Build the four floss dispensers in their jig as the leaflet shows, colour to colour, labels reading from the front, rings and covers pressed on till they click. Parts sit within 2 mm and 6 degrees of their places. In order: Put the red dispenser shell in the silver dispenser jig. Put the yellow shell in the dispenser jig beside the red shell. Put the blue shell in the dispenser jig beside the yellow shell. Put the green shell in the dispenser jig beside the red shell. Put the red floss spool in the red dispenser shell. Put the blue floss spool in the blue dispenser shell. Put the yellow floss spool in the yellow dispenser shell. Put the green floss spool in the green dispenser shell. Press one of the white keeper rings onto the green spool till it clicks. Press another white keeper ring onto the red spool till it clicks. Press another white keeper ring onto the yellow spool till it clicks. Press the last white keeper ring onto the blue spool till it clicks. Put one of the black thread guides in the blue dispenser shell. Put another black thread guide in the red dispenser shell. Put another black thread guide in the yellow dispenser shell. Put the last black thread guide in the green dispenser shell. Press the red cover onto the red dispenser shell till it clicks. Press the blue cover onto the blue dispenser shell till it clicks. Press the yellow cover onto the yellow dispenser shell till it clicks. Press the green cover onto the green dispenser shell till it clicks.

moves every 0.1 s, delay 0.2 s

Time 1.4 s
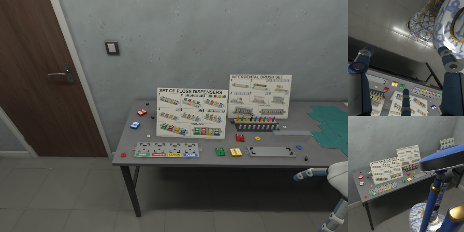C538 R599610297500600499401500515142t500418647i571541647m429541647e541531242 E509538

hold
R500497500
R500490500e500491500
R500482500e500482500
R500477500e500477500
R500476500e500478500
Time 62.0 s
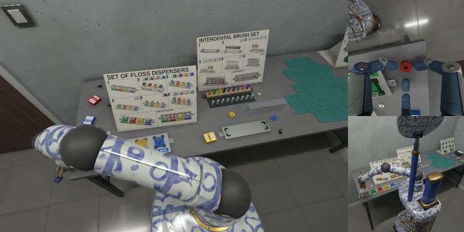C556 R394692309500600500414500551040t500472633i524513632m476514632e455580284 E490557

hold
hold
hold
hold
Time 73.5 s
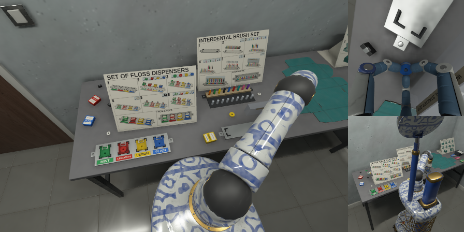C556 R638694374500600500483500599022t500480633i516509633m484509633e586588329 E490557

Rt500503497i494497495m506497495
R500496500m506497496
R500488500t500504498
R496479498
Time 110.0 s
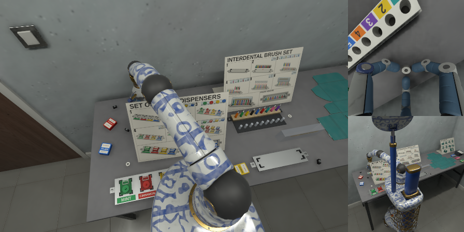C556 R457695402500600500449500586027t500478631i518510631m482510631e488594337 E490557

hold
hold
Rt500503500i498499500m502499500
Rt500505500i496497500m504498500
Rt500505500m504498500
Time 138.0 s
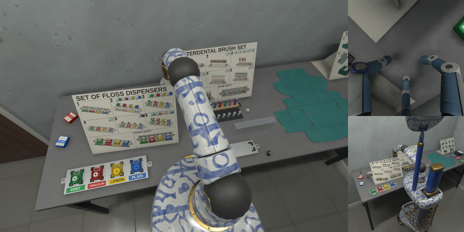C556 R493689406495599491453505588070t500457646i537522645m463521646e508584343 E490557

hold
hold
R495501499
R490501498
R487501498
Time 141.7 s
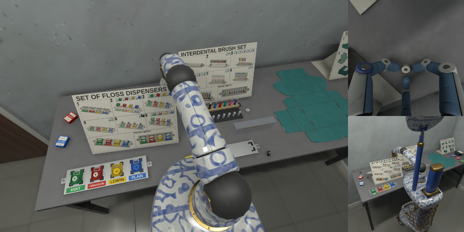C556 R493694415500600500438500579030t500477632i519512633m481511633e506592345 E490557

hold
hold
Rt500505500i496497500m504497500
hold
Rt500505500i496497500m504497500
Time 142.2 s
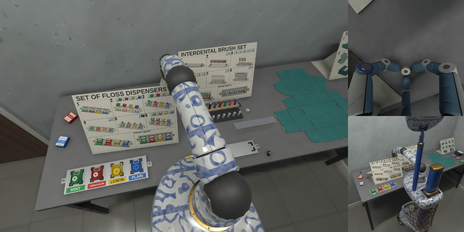C556 R493695415500600500438500579030t500477632i520512633m481511633e506593345 E490557

Rt500504500i496498500m505498500
Rt500503500i496498500m505498500
Rt500503500i495498500m505498500
Rt500504500i495497500m505497500
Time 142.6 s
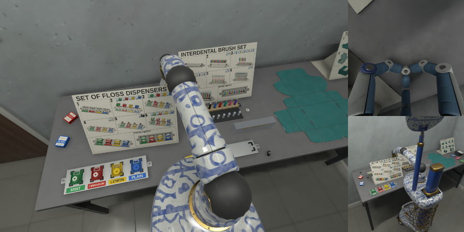C556 R493695415500600500438500579017t500483633i515508633m486508633e506593345 E490557

Rt500500499i498499498m502498498
Rt500502498i496497496m505497496
hold
R500496500t500504498i495497497m505497497
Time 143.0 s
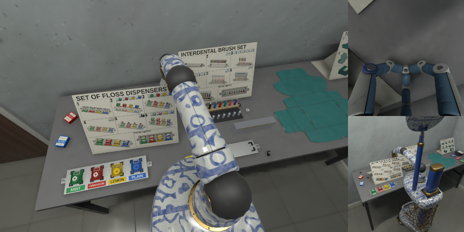C556 R493695415500600500438500579013t500484633i512507633m488507633e506593345 E490557

R500489500t500505498i494497497
R499477499i494496496m506496496
R498464496t500506497i493496495m507496495
R493452492501498500500
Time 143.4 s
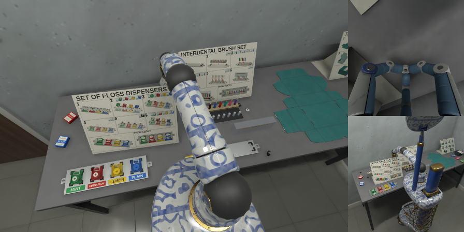C556 R493692415500600500438500579013t500485633i512507633m488507633e506591345 E490557

R486443485500495500500t500507496i492495494m509495494
R482439479499494500500t500507495i491494493m509494493
R480437476499494500500
R480439475499493500500t500508494i490493492m511494492
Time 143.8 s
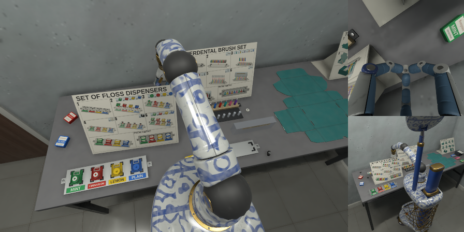C556 R489671410500600501435499576012t500485633i512507633m489507633e505576339 E490557

R479440473499493500500
R480441469499493500500
R480443466499493500500
R479447461499493499500e498469464
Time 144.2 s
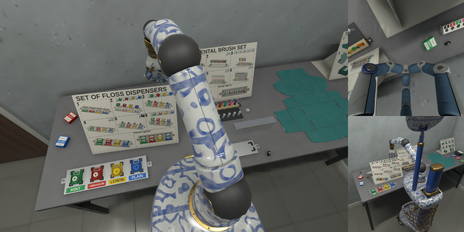C556 R480645399499600501428499569012t500485633i512507633m489507633e504557327 E490557

R478454454499493499500
R478465447499493500500
R479478441499493500500
R478492438499494499500
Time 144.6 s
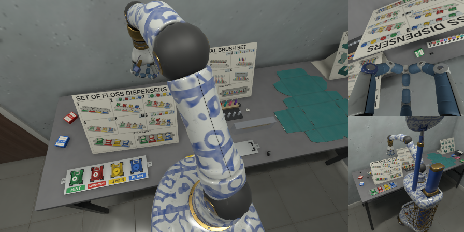C556 R472624382500600501421499561012t500485633i512507633m489507633e504542311 E490557

R477506437498494499500
R478520439498494500500
R479532445499494500500
R478540449499494500500
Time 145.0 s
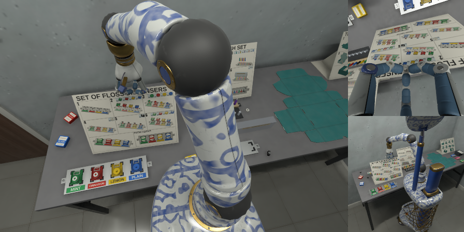C556 R462623355500600501415499553012t500485633i512507633m489507633e507532295 E490557

R478545453499494500500
R480548455499495500500
R481549457499495500500
R480551459500495501500
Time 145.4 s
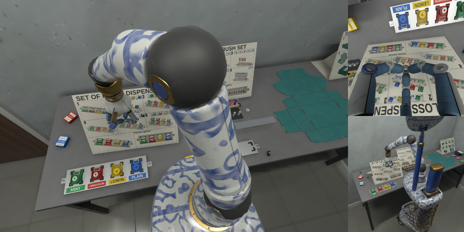C556 R453641334500600501411500546012t500485632i512507633m489507633e505532289 E490557

R479552459500495501500
R480552460500495501500e463520497
R481552461500494501500e461524494
R483548465500495501500i489492492m511492492
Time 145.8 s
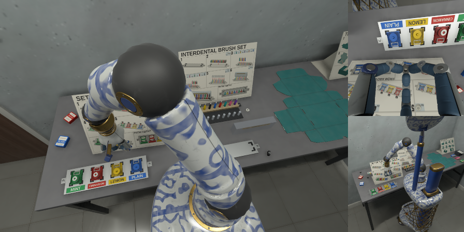C556 R445663316500600500408500539012t500485632i512507633m489507633e493537289 E490557

R487541473500497501500
R491531483500498501500
R496521493
R499512498
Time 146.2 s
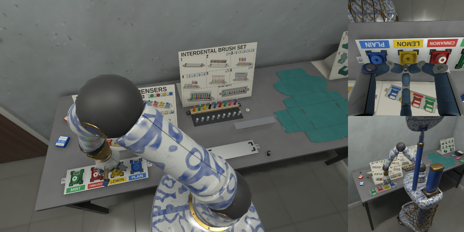C556 R439682302500600500406500533012t500485633i512507633m489507633e477548287 E490557

hold
hold
hold
R500500500
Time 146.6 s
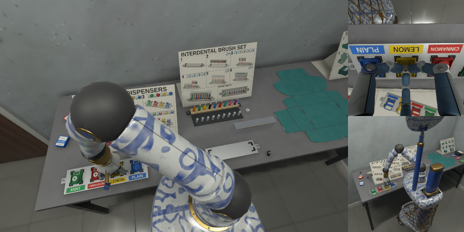C556 R438687301500600500406500533012t500485633i512507633m489506633e473552287 E490557

hold
R499500500
R499501501
R500503501
R500504500
R500504500
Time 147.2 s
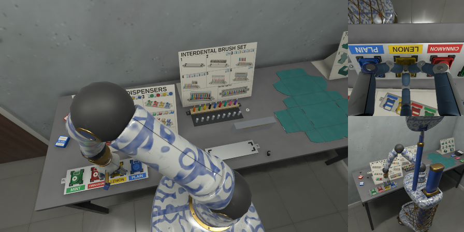C556 R438687302500600500406499533012t500485633i512507633m489506633e473552287 E490557

R500505500
hold
Rt500509495i490491492m511493491
hold
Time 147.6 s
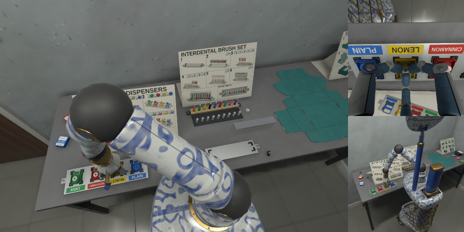C556 R437689302500600500406500533012t500484632i512507633m489506633e472553288 E490557

hold
R501504499t500514491i484488485m517489485
R501506499t500520485i476484475m524485475
R501509499i476484475m525485474
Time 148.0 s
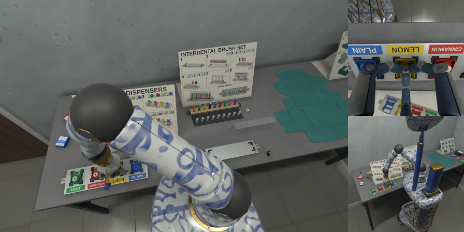C556 R437689302500600500406499533012t500484632i512507633m489506633e472553288 E490557

R500512499t500521484i475484474
Ri474485474
hold
R501507499
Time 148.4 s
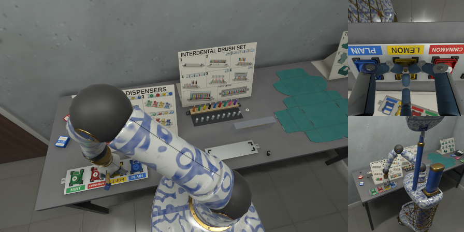C556 R437690302499600501406499533013t500485632i512507632m488507632e471554288 E490557

R501503499
hold
R501503499
hold
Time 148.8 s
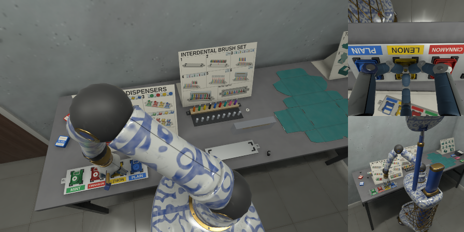C556 R437689302500600501406499533013t500485632i512507633m489507633e472554288 E490557

hold
R500500500
hold
hold
hold
R500500500
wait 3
Rt500515489i480488482m520488482
Rt500505497i493496496m507496496
Rt500499500i501500500m499500500
Rt500498500i501501500m499501500
Rt500497500i502501500m498501500
Rt500497500i503502500m497502500
Rt500494500i506503500m493504500
Ri506504500m493504500
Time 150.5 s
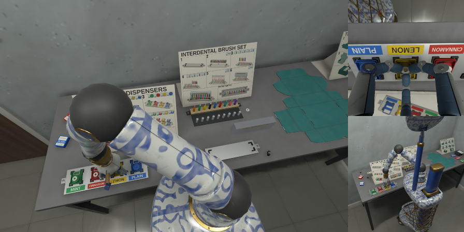C556 R438689302500600500406500533016t500483632i513508633m487508633e472553288 E490557

Rt500496500i505503500
hold
hold
hold
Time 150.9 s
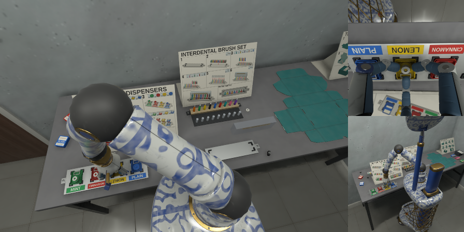C556 R438689302500600500406499533030t500477632i520512633m481512633e472553288 E490557

R500498500m500500499
R501493500
R505488502
R518485509500499500500
R532485517
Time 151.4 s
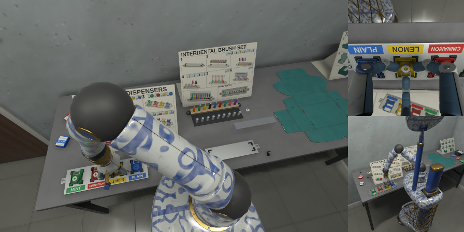C556 R438687302499600500406499533030t500477632i520512633m480512632e473553288 E490557

R546486525500498499500
R556487531500498499500
R560487533500498499500
R560487533500498499500
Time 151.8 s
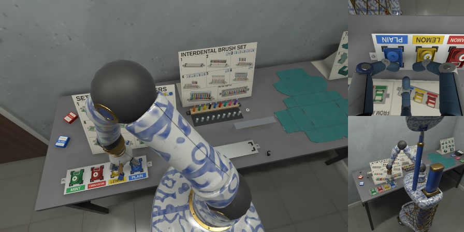C556 R453681310500600501405499531030t500477632i520512633m480512632e482545292 E490557

R561485531500498499500
R561484529500498499500
R563484526500498499500
R564486522500498499500
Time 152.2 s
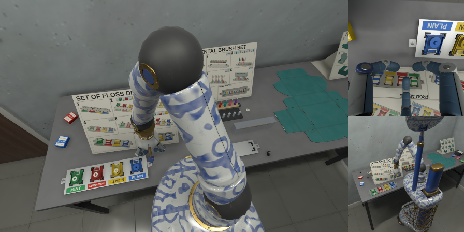C556 R479675323499600500404499528030t500477632i520512633m480512632e500538300 E490557

R565490517500498499500
R567494517500498499500
R566499520500497499500
R564503525
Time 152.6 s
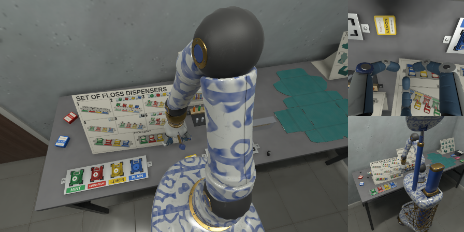C556 R506670332499600500403499524030t500477632i520512633m480512632e519533302 E490557

R563506530500498499500
R562507533500497499500
R560507534500497498500
R560506534500497498500
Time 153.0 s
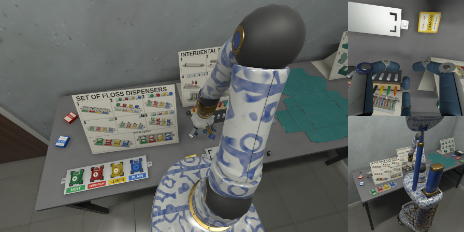C556 R533671343499600500402499521030t500477632i520512633m480512632e536534307 E490557

R560503533500497499500
R562501532501498499500
R563500530501498499500
R563499529501497499500e529519508
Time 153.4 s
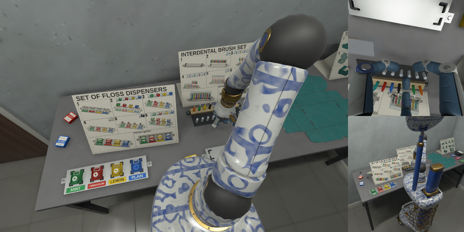C556 R558673357499600499401499516030t500477632i520512633m480512632e551540314 E490557

R563499527501497499500
R561503527501498499500
R557512531500498499500
R547520535500497499500
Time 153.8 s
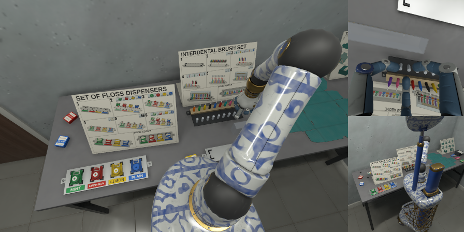C556 R586673369499600500401499512030t500477632i520512633m480512632e565548317 E490557

R531525535501497499500
R516525531501498499500
R507519522501499499500
R503512513501499499500
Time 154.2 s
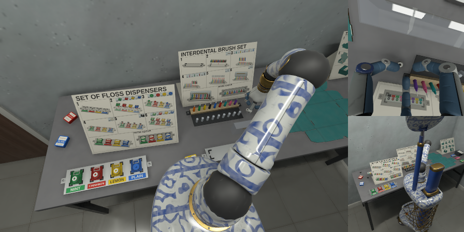C556 R603681383499600499400499508030t500477632i520512633m480512632e576565325 E490557

R500505507
hold
hold
R500500500
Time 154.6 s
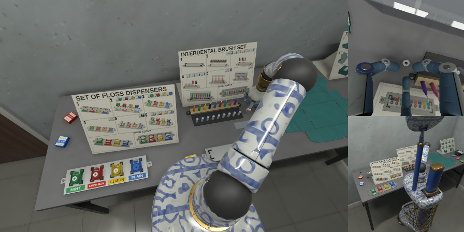C556 R605686388500600499400500507030t500477632i520512633m480512632e577573329 E490557

R500501500
R500505500
R499510500
R499512500
R500512500
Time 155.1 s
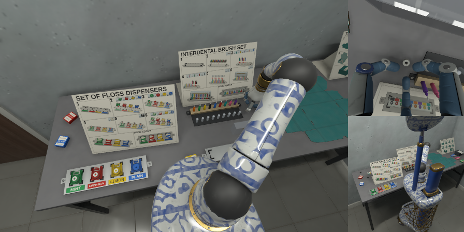C556 R605686388500600500400500507030t500477632i520512633m480512632e577574329 E490557

R500512500501500500500
R500512500
R500510500
R500506500
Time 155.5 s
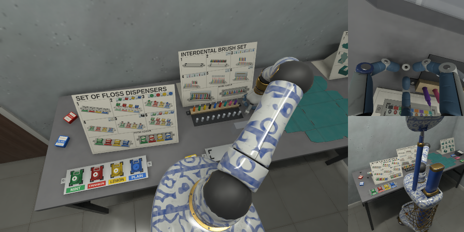C556 R604692388500600500400500507030t500477632i520512633m480512632e578577331 E490557

R500503500
hold
hold
Ri499499499
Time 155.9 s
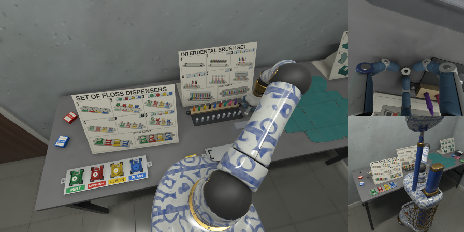C556 R604695388500600500400500507030t500477632i520512633m480512632e579579331 E490557

Rt500505500i495497499m504497500
hold
Ri496497500
Rt500503500i496497500m504498500
Rt500503500i496498500m504498500
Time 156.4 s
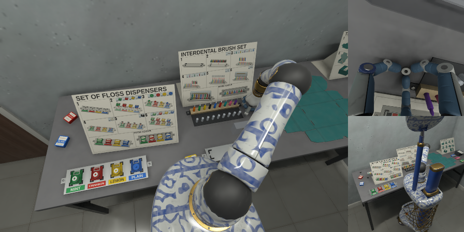C556 R604695388500600500400500507022t500481632i516510632m483509632e579579331 E490557

Rt500504500i496498500m504498500
Rt500504500i496498500m504498500
Rt500499500i498499500m500499500
Rt500502498i496498497m504497497
Ri496497496m505497496
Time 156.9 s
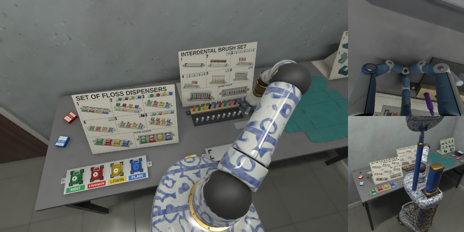C556 R604695388500600500400500507014t500485633i512507633m487508633e579579331 E490557

R500496500t500504498i495497497
R500489500
R499477498t500504498i495497497m506497497
R498465496500501500500t500505497i494496496m506496496
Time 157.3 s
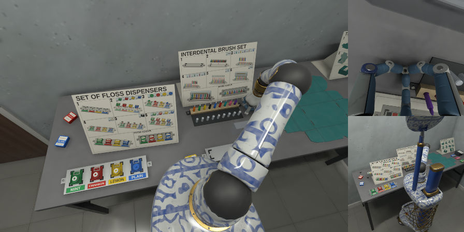C556 R604694388500600500400500507013t500484632i512507632m488507632e578579331 E490557

R491459486499503500500i493496495m507496496
R482458473499505500500t500506497m508496495
R469464465500506500500t500507496i492495494m509495494
R458474463500505501500
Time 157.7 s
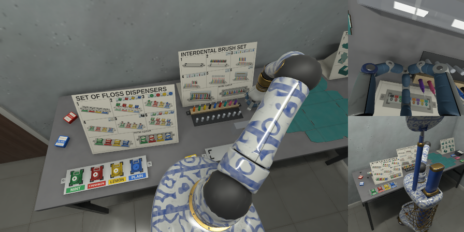C556 R603681385500600500400500509013t500484633i511507633m488507633e576568327 E490557

R449484465499504501500i490494493m510494493
R445490467t500508495i490494492m510494492
R443494468499502501500
R441496469499502501500
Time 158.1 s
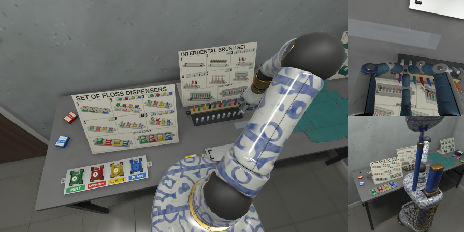C556 R586669370501600501401500517013t500485633i512507633m488507633e566548316 E490557

R442497470499502501500
R441498470499502501500
R440499471499502501500
R440499472
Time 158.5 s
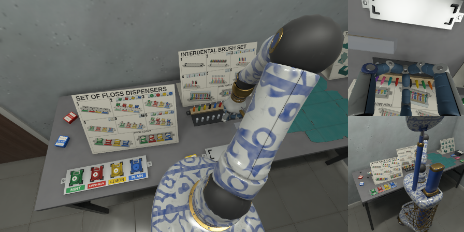C556 R562667357501600501402500520013t500485633i511507633m488507633e552538309 E490557

R440500472499501501500
R440501472499502501500
R439501473499502501500
R438502476499502501500
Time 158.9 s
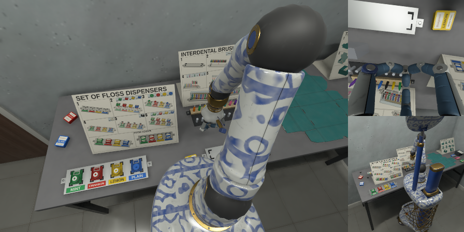C556 R537666344501600501403500522013t500485633i511507633m488507633e539533304 E490557

R437505478
R436508481500502501500
R436511483500502501500e460507504
R437513483499502501500e457511504
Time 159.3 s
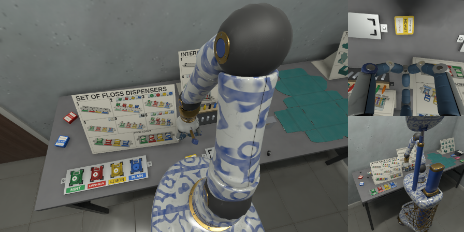C556 R511667334501600500403501525013t500485633i511507633m488507633e526531301 E490557

R439515479499502501500
R441517474500502501500
R445517467500502501500
R449517460500503502500
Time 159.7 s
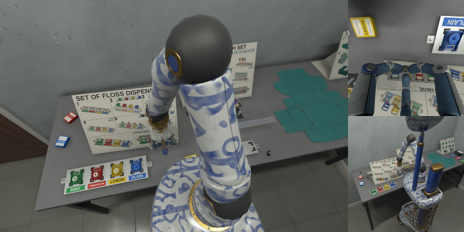C556 R485673326501600500404501529013t500485633i511507633m488507633e507536302 E490557

R458517461
R470517469500501501500
R481517480
R491515491
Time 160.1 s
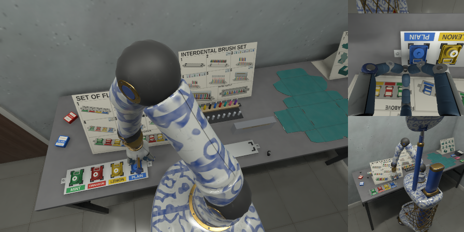C556 R465680311500600500405500532013t500485633i511507633m488507633e490541296 E490557

R497509497
hold
R501501500
hold
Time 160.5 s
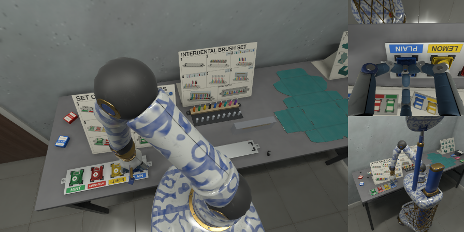C556 R459686306500600500405500533013t500485633i511507633m488507633e482546294 E490557

hold
hold
R499500501
R499501501
R499503501
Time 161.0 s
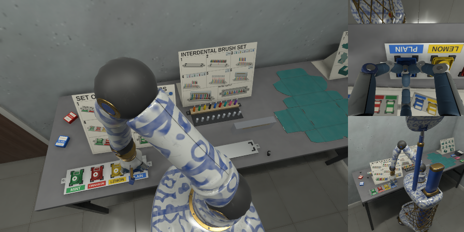C556 R459687306500600500405500532013t500485633i511507633m488507633e482546294 E490557

R500504500
R500505500
R500504500t500509494m510493492
hold
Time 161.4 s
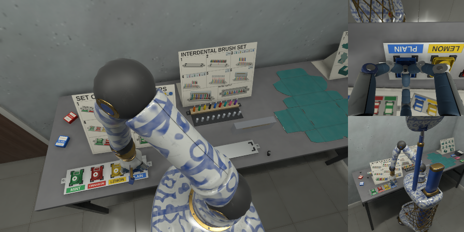C556 R459688306500600500405500532013t500485633i511507632m488507633e481547295 E490557

hold
R500503500t500510493i487492490m513491490
R500506500t500516488i480488481m520487481
R501509500t500520485i476485476m524485476
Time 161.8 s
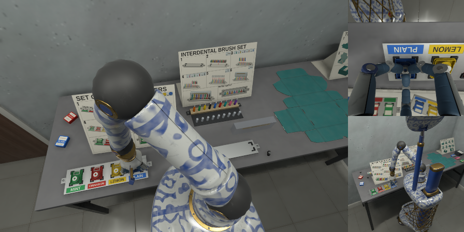C556 R459688306500600500405500532013t500485632i511507632m488507633e481548295 E490557

R501511500m525485475
Ri475485475
hold
R500506501
